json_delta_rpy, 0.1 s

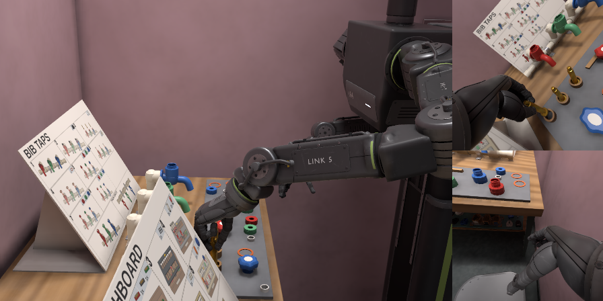R 207 -197 -24, -3 54 -84, 84 -44 -31, 81, tips 13 -10 103, 18 89 104, 3 90 105, -11 90 102, -24 88 86. L 503 307 102, 0 0 -100, -94 34 0, 3, tips 13 -32 104, 20 -49 105, 5 -46 105, -8 -35 48, -18 -34 44. Camera 573 1100 570, -11 -94 -33, -99 10 3

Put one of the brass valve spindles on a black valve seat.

{"left": {"grip": 0.01}}
